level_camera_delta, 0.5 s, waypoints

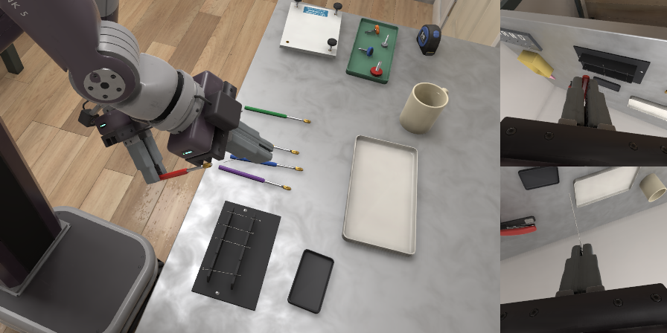R 47 451 351, 75 66 6, 13 -24 96, 2. L -114 623 426, 44 65 -62, 61 29 74, 8. Camera 762, 6 81 59, 100 -8 0

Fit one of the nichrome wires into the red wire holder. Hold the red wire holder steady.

R493506504501499499498 L499500499500501500492
